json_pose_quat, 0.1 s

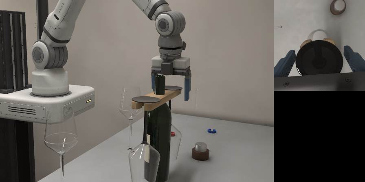R 583 -106 1039, 2 14 -99, 100 -9 0, 93. Base. Camera 802 -1058 1241, -32 93 -19, 94 33 2
{"arm": {"position": [0.583, -0.106, 1.039], "rotation": [0.046, -0.738, -0.671, -0.053], "gripper": 0.093}, "base": [0.000, 0.000, 0.000]}

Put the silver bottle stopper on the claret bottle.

{"arm": {"position": [0.584, -0.106, 1.045], "rotation": [0.046, -0.738, -0.671, -0.054]}}
